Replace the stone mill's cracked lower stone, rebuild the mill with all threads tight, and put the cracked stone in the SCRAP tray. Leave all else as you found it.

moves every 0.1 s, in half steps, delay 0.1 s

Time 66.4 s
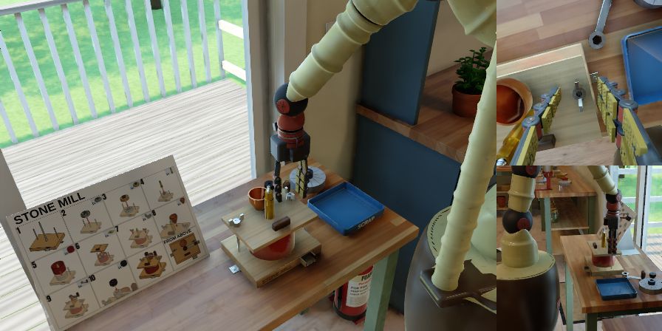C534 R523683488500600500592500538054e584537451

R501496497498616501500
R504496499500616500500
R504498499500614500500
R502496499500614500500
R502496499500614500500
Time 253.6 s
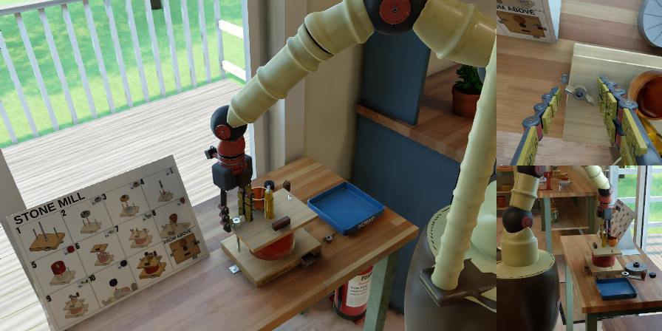C534 R487684463500600500562500578054e565547441

R502496499502474499460
R504496499500496500500
R504496499
R504496499500500500460
R502496499500500500466
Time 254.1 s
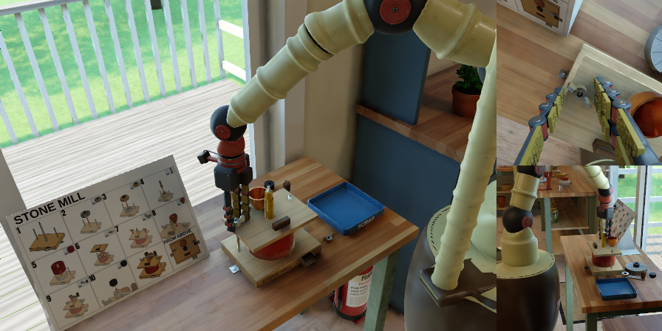C534 R487684463500600500545500589040e565547441

hold
hold
hold
hold
hold
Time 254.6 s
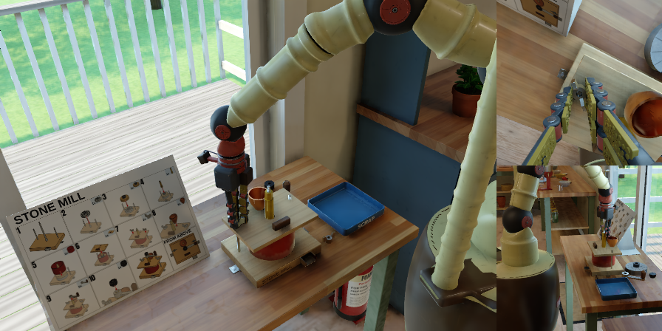C534 R487684463500600500545500589018e565547441

hold
hold
R501496497501548502500
R501496497501594502500
R501496497501614502500
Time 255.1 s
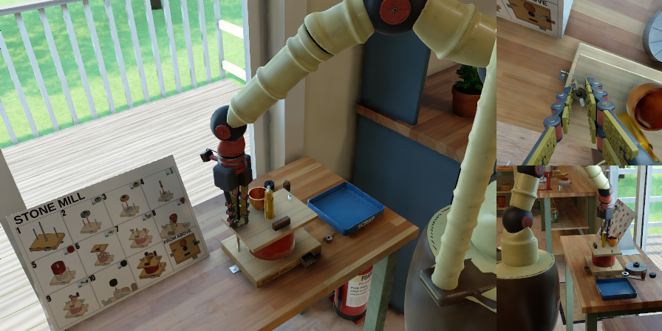C534 R487684463500600500564500577018e565547441

R501496497500614500500
R502496499498614501500
R502496499498616501500
R502496499498616501500
R502496499498614501500
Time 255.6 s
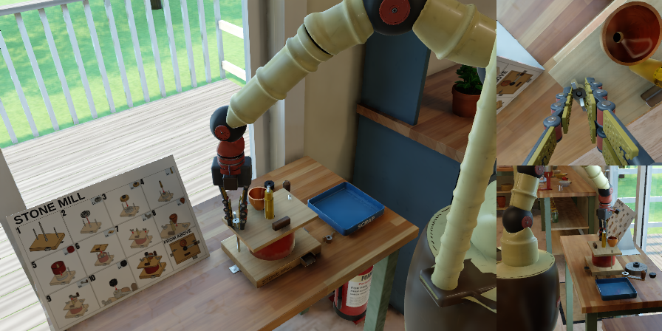C534 R487684463500600500598500483018e565547441

R504496499498614501500
R504496499498616501500
R504496499498616501500
R506496498500614500500
R506496498500614500500
